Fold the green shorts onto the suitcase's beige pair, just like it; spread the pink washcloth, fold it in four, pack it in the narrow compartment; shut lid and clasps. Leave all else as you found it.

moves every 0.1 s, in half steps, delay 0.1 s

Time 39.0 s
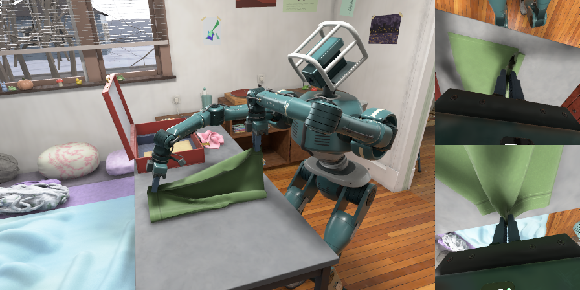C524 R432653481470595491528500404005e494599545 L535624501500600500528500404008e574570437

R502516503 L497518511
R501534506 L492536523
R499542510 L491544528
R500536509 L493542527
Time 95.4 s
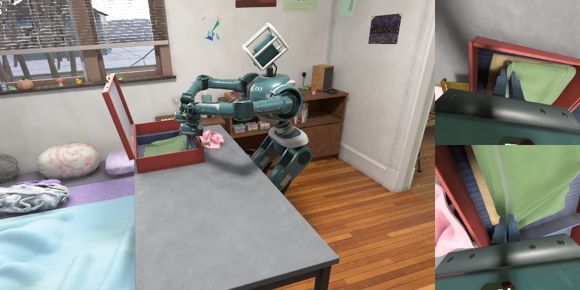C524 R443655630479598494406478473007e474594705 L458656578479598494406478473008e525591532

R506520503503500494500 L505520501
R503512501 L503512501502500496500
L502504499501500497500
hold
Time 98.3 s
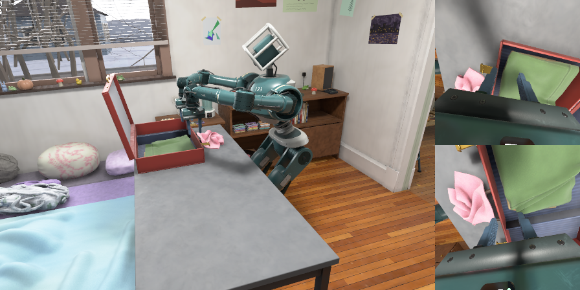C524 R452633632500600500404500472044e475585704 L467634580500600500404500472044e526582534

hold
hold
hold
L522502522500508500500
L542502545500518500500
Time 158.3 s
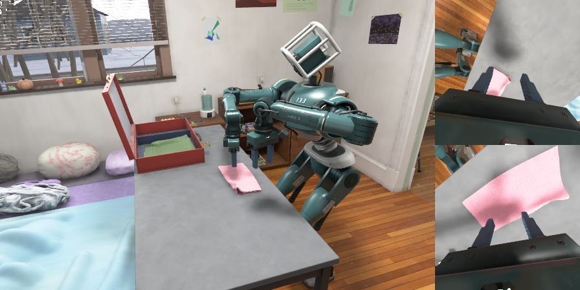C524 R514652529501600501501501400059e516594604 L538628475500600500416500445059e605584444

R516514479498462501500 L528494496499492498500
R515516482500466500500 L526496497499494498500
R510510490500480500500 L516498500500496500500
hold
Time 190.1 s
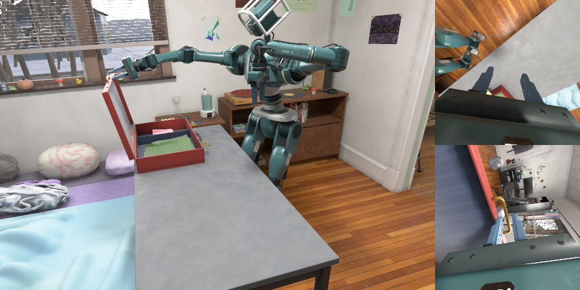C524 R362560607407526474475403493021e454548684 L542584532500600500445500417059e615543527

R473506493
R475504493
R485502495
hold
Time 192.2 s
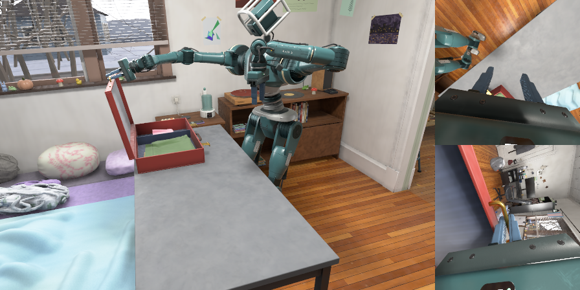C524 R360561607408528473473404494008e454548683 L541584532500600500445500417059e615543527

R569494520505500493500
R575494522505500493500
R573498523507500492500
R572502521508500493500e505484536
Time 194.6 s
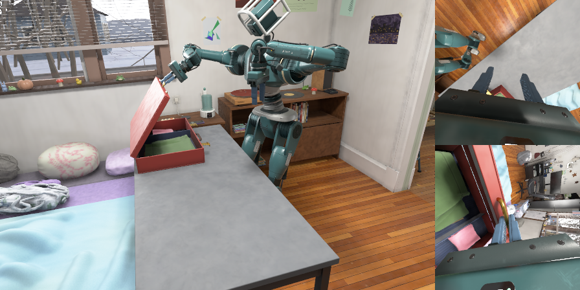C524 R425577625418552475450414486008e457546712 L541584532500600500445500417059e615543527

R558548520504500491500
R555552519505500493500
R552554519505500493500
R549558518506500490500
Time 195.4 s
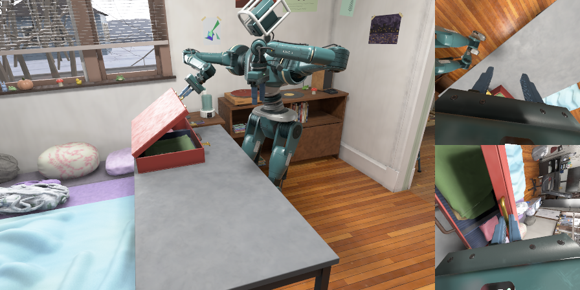C524 R447599631425562478440421484008e455553711 L542584532500600500445500417059e615543527

R537570513504500491500
R535572512504500491500
R530574513504502491500
R528574512504502491500
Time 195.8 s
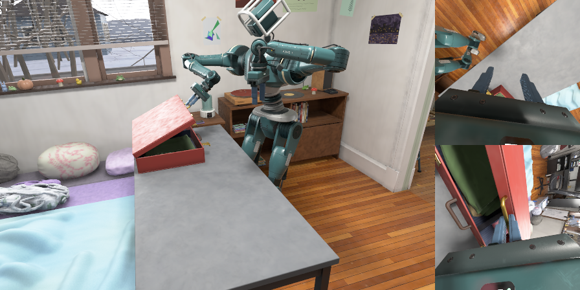C524 R455613633428566478436425482008e454559707 L542584532500600500445500417059e615543527

R525574511504500491500
R522570510504500491500e501528486
R517566509504502491500
R514558508503502494500
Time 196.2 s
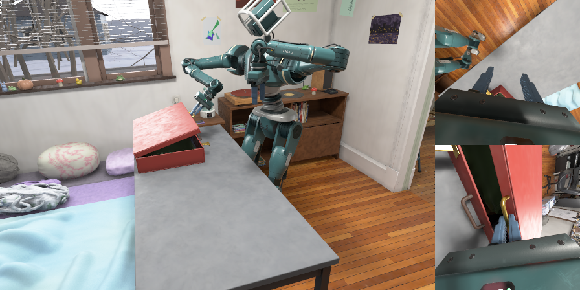C524 R459626635432570479433429481008e454566704 L542584532500600500445500417059e615543527

R511552507503502494500
R507544505503500494500
R506536506501500495500
R503522505
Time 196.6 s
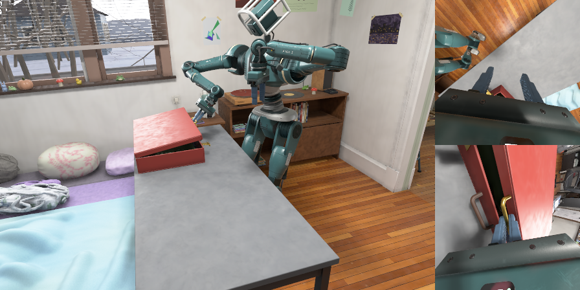C524 R462637635435573481430432479008e455571702 L542584532500600500445500417059e615543527

hold
hold
hold
R502516503502502496500
R503528505
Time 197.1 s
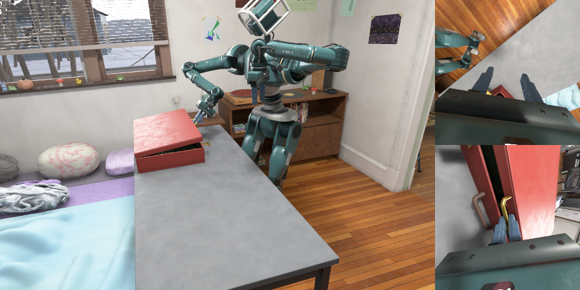C524 R462638636435573480430432479008e455572702 L542584532500600500445500417059e615543527

R503534505501500495500
R503534505
R502530503502502496500
R502528503502502496500
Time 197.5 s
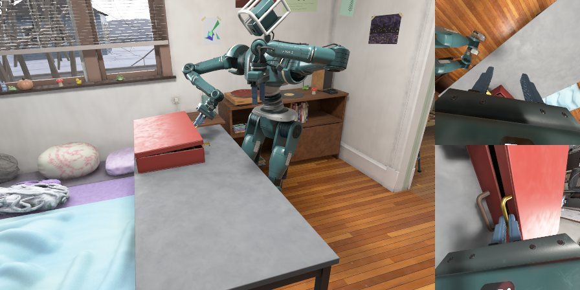C524 R463644636437575481428434479008e455575702 L542584532500600500445500417059e615543527

R500524504
R500518504501500497500
R500512504
R500508504501502497500
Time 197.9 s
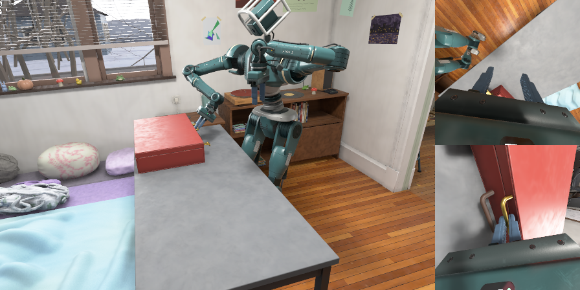C524 R463648636438576481427435479008e456577701 L542584532500600500445500417059e615543527

hold
hold
L486518524495506507495
L472536548488512516489
L466544558488514519500
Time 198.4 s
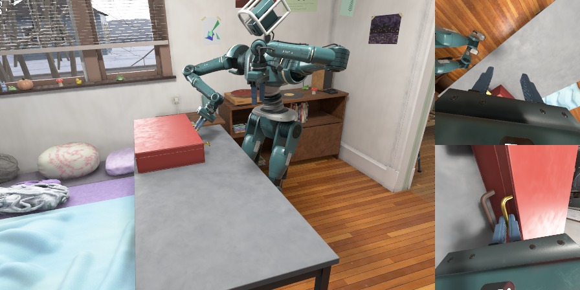C524 R463648636438576482427435479008e456577701 L541585534498600499444498417056e615543526

L466544558488514519493
L466546558488514519500
L465546556488514519494
L466546554488512519500
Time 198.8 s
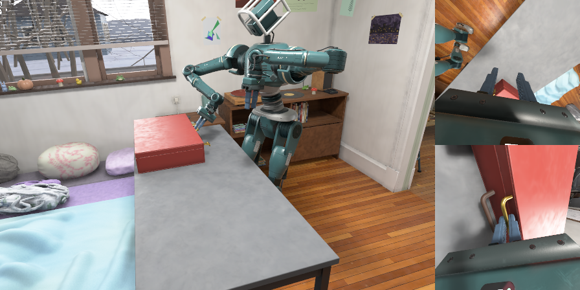C524 R463648636438576482427435479008e456577701 L534594545486599491437484424041e612545526

L466548554488512519493e459500496
L468548553488514519500
L467548551488514519494
L467550551488514519500
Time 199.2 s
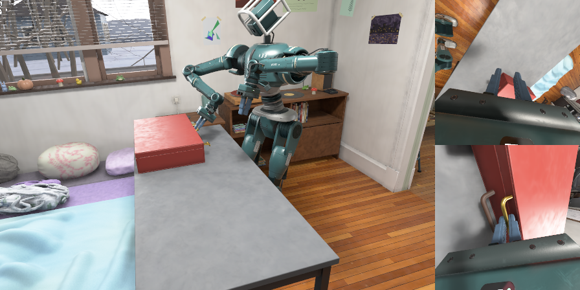C524 R463648636438576482427435479008e456577701 L526605558470594482433466434028e603545524

L465550552489514520493
L465550552489514520500
L465550552486514520500
L465552552486514520500e414540514
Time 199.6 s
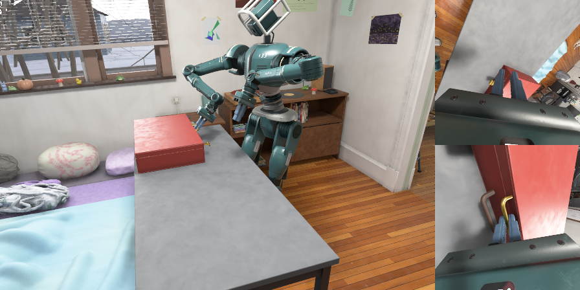C524 R463648636438576482427435479008e456577701 L519616568455587478433451444015e589551524

L464556555488514519495
L463558556488514519500
L463560556488514519500
L463562556487514521500
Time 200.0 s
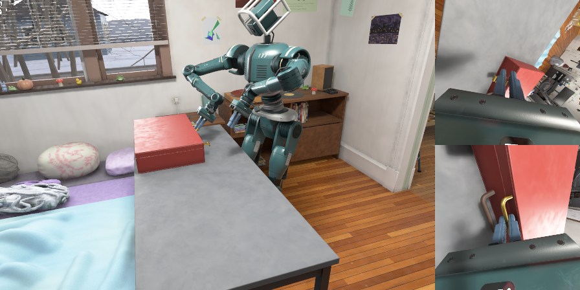C524 R463648636438576482427435479008e456577701 L511629580442577474435437457009e570562529

L463562553487514521500
L463560549488514519500e445562550
L465556543488512519491e453554547
Re498494497 L468552537486514520500
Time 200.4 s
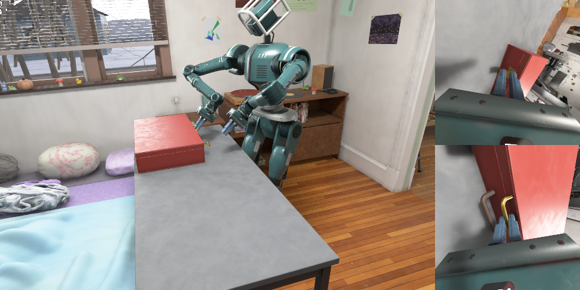C524 R463648636438576482427435479008e456577701 L504641590431567474441426469009e556577538

L470546528488514519500e487554533
L471540521491510512500e504554523
L472538516495504507500
L472534511498502504500
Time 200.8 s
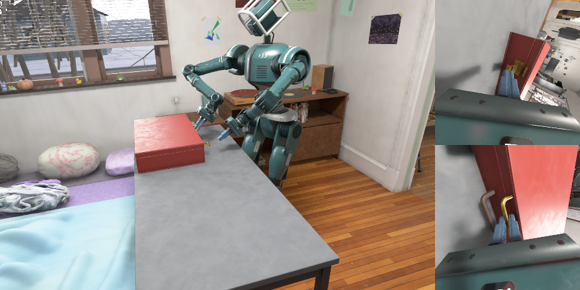C524 R463648636438576482427435479008e455576701 L496653597420554475449416482000e552588545

L474532508498504504500
L474528503498504504500e504522511
L477522499498502504500e513526506
L486512499e513520502
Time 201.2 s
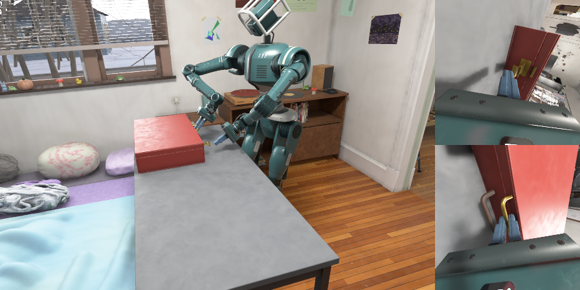C524 R463648636438576482427435479008e455576701 L491660599417551476452414485000e552594549

hold
hold
hold
L500500500
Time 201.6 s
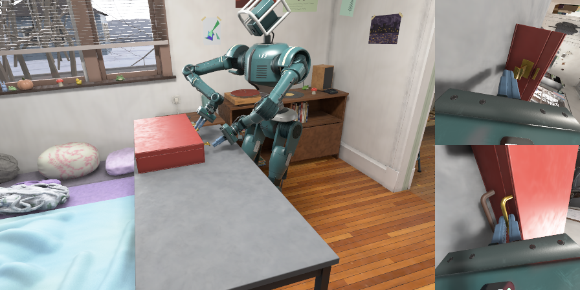C524 R463648636438576482427435479008e455576701 L489661599417550476452413486000e553597550

L497502499
L486510496
L476514495
L474512494
L478504494
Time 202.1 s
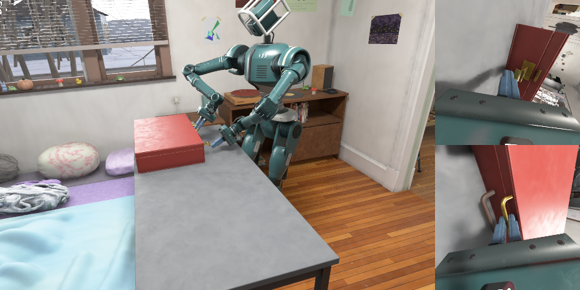C524 R463648636438576482427435479008e455576701 L487662598417550476452413486000e553597551

L487492498
L495482499
L496474500
L495470499e493480492
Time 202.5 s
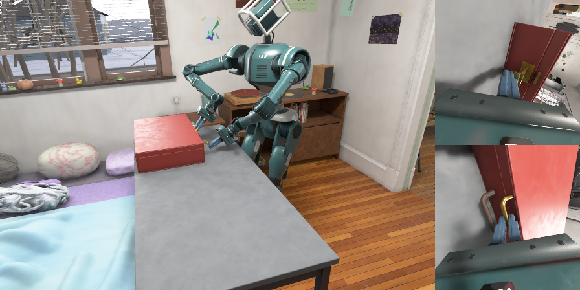C524 R463648636438576482427435479008e455576701 L484662597417550476452414486000e552596550

L492472498
L492476498
L489476497
L486478496
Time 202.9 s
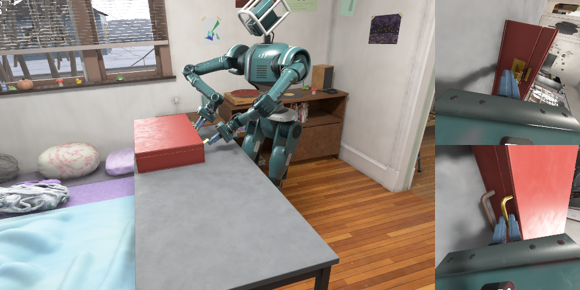C524 R463648636438576482427435479008e455576701 L482657597417550476452413486000e551593549

L484482496
L482484496
L482486496
L482488496
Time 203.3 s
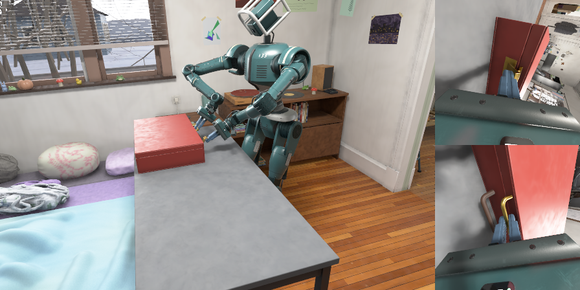C524 R463648636438576482427435479008e455576701 L479653596417550476452413486000e550590548

L482490496
L484492496
L486496496500502500500
L486496496
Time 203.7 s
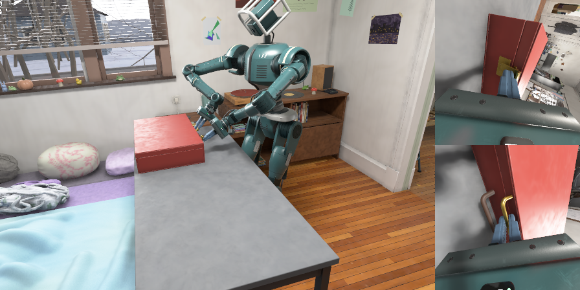C524 R463648636438576482427435479008e455576701 L476651595417550476452414486000e550588548

L485494495
L485494495
L489498497e492492502
hold
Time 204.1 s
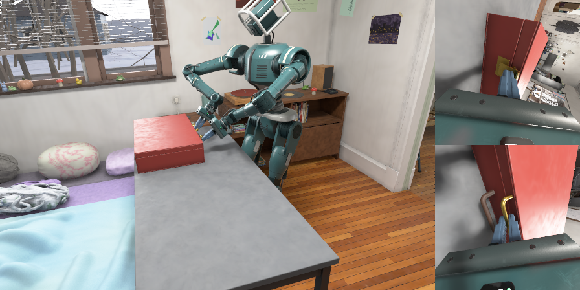C524 R463648636438576482427435479008e455576701 L475650595417551477451414486000e549588548

hold
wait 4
L489498497
R505506504 L486496496
R505508504
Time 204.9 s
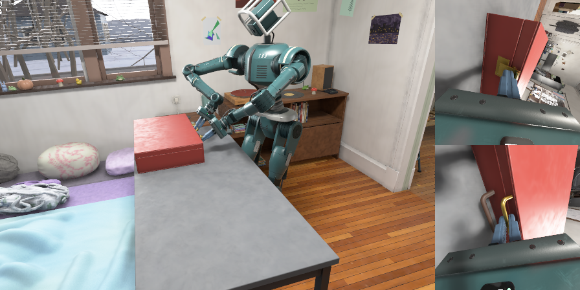C524 R463648636438576482427435479008e455576701 L475650595417551477451414486000e549587548

L485496495
R507510505 L484496496
L484496496
hold
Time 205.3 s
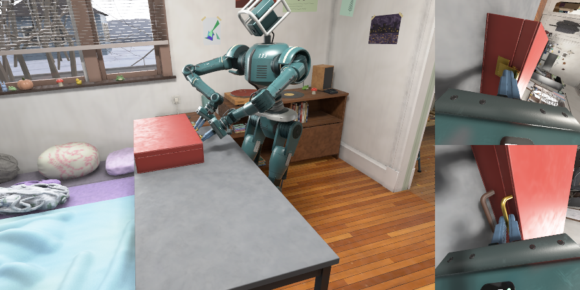C524 R462648636437576482427435479008e455576701 L474650595417551477451414486000e548587548

hold
R506512503502500496505 L492498498
R504508502502500496509 L497498499
R501502502 L503500501
R499494498 L508500502
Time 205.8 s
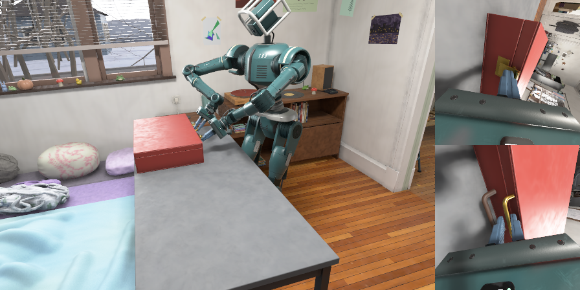C524 R463649636438576482427435479017e455577701 L474650595417551477451414486000e549587548

R507486501 L516500504
R516480504 L522500506
R522476506 L525500507
R520472507500500500504 L523500508
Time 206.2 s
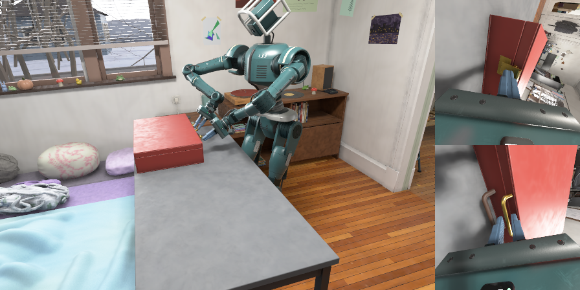C524 R464646636438577482426436479017e455576701 L477650595417550476452413486000e550588548

R509466504501500495500 L524500509500496500500
R496462505503500489500 L523500512500494500500
R483458507504500486500 L523498517500494500500
R476458511504500486504 L523498517500494500500e494510513
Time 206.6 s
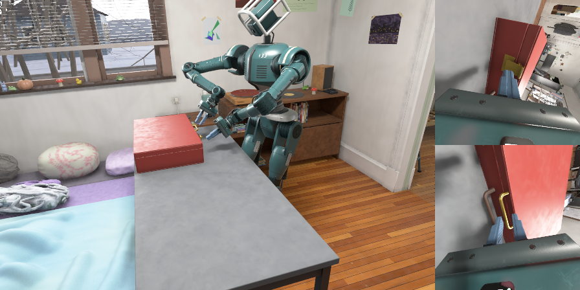C524 R467640637440578483425438478021e455572703 L481650597417550475452413485000e551590548

R471466514504500486500 L522498518500494500500
R469476518504500486503 L518500515500494500500
R458490524504500484500 L514500513500494500500
R448498530506500483503 L509500508500494500500
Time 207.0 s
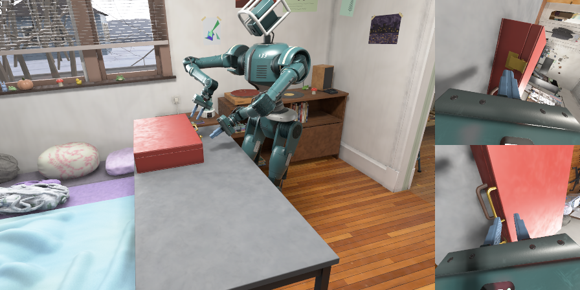C524 R461632641450585485418448476028e456564713 L486650601418550471453413483000e550593551

R434502538505500481500 L505500504
R424502545505500481500
R418502549505500481500e522482552
R416500550506500483505
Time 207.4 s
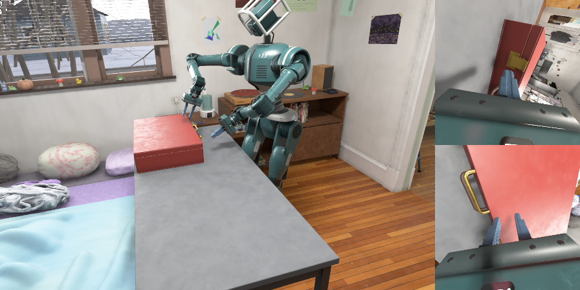C524 R447632648462592489412460475031e461561726 L488649602419550469453413482000e549594552

R421500547506500483500
R431504544505500481500
R439508535503500485500
R448514530503500489504
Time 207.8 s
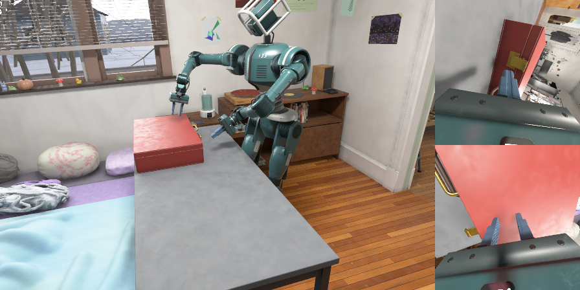C524 R430632658475597493407474474036e464559732 L488649602419550469453413482000e549594552

R457522525504500491500
R463526521504500491500
R477518513
hold
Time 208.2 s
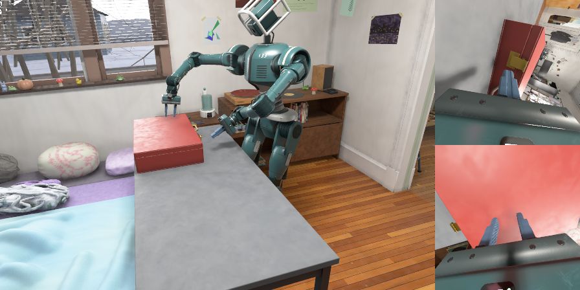C524 R420636664483598495405482473040e463560731 L488649602419550469453413482000e549594552

hold
R502500499
hold
R501502497500498500500 B500500499
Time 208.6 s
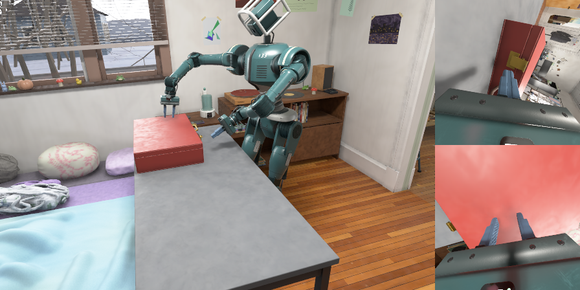C524 R419637664483598495405482473040e462560730 L488649602419550469453413482000e549594552

R501500493 B500500497
R499500487500498500500 B500499495
R499500482500498500500 B500499493
R500502479500496500500 B500499491
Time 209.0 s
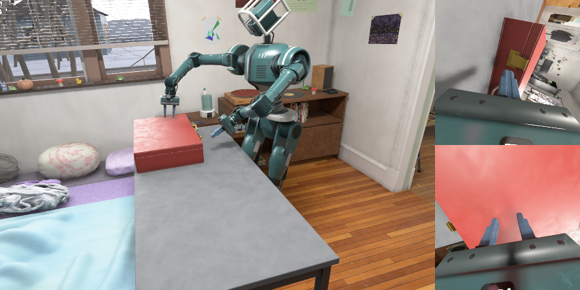C524 R419637664483598495405482473040e462560730 L487649603419550470453413482000e548594552

R500500475500496500500 B500499489
R501498469500494500500 B500498488
R499500466500494500500 B499498486
R499500462500494500500 B499498484
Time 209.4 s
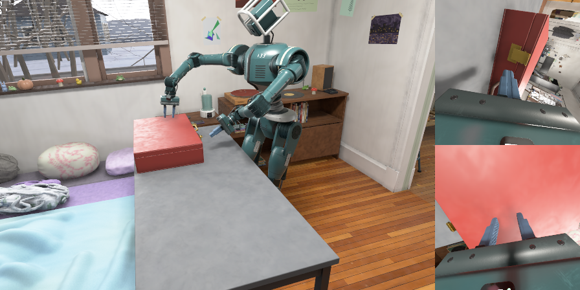C524 R419637664483598495405483472040e462560730 L485649607418550473453413484000e545594553

R500500459500494500500e484492468 B500498482
R500500456500492500500e485492465 B500498481
R500500452500492500500 B500498480
R501500449500492500500 B499497479
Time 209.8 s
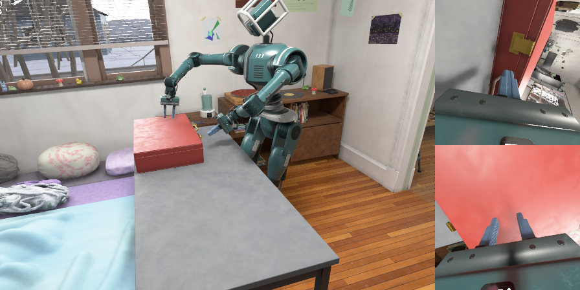C524 R419637664484599495405483472040e463560730 L482650612417550477452413486000e539594556

R500500447500490500500 B499497478
R499500445500490500500 B500497477
R501500444500490500500 B500497476
R501500442500490500500 B500497476
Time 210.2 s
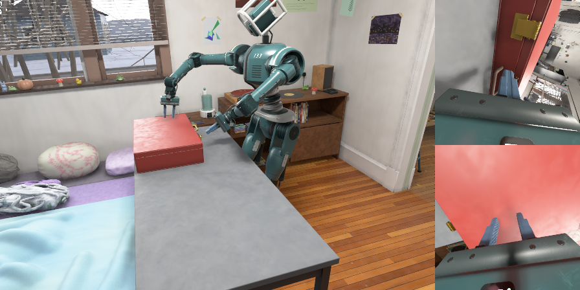C524 R419637664483599495405483472040e463560729 L479649620415550483451413490000e533594560

R501500442498490501500 B499497476
R501500442498492501500 B499497476
R500500443500490500500 B499497475
R500500443500490500500 B500497475
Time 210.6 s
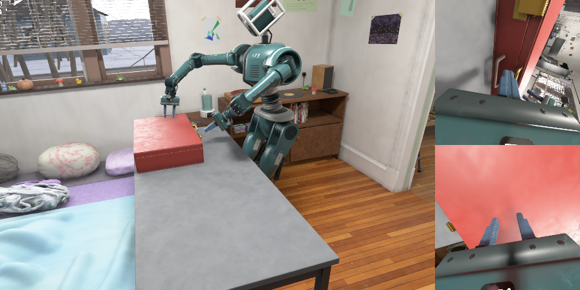C524 R420637664483598495405483473040e465561729 L476649628414550489450413493000e525594564

R500500443500490500500 B500497476
R501500444500490500500 B500497477
R502500446500492500500 B499497478
R501500449498492501500 B499497478
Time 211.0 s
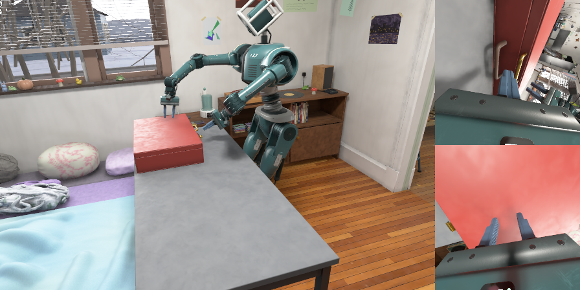C524 R419637664484599495405483472040e467562728 L474649636414550495450413497000e518594569

R500500452498492501500 B500498479
R499500454500492500500 B500498480
R499500454500492500500 B500498482
R501498461500494500500 B500498483
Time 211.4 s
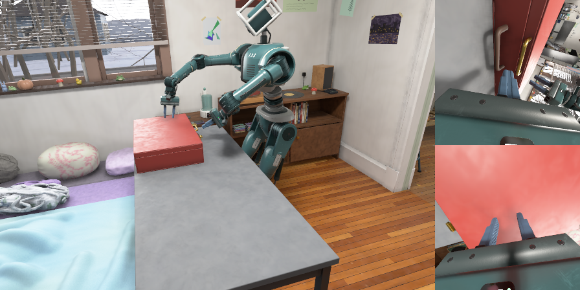C524 R419637664483599495405483473040e469563727 L473650643413550500450413500000e512594574

R501498465500494500500 B500498485
R498500469500494500500 B499498486
R500500472 B499498488
R501500477500496500500 B500499490
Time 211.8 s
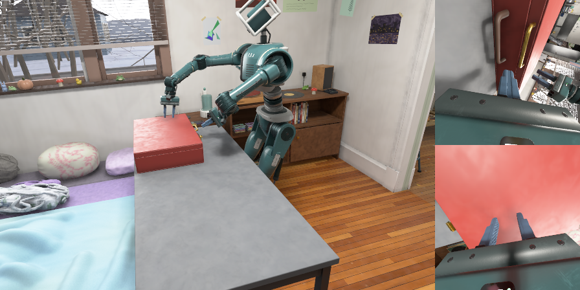C524 R419637665484599495405483473040e471564726 L472650649414550504450413502000e508594577

R498500480 B500499492
R498502485500498500500 B500499494
R501500490 B500500496
hold
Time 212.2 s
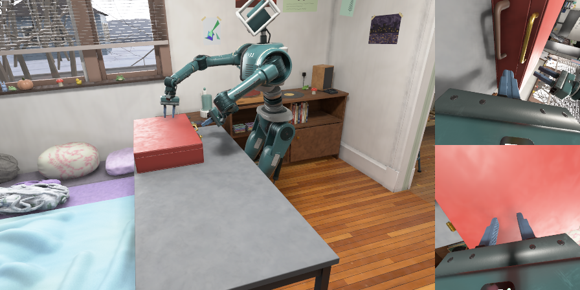C524 R419637665484599495405483473040e472565726 L472649651414550506450413503000e506594580

R499500498
R500500500500498500500
hold
hold
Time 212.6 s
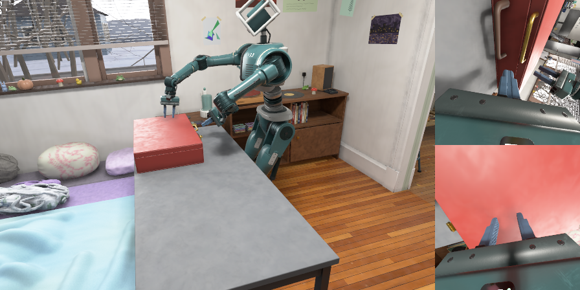C524 R419637664484599495405483473040e472565725 L472649651414550506450413503000e506594580

hold
R500504500501500495500 L496510534500496500500
R500508500504500491500 L494522566500490500500
R500512500503500489500 L493526577500488500500
